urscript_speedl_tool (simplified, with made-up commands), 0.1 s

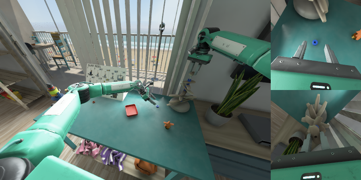R 377 275 542, 0 100 0, -58 0 82, 24. L 153 531 537, 71 70 -13, -17 -1 -99, 52. Base. Head 17 36. Camera 599, 0 61 79, 100 1 0

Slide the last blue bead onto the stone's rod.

right: speedl(in_tool([0.001, -0.003, 0.024, 0.01, 0.00, -0.02]), a=5)
right: rq_move(255)
left: speedl(in_tool([0.000, 0.000, 0.030, 0.00, 0.00, 0.00]), a=5)
left: rq_move(133)
set_base([0.000, 0.000, 0.00])
set_head([0.00, 0.00])
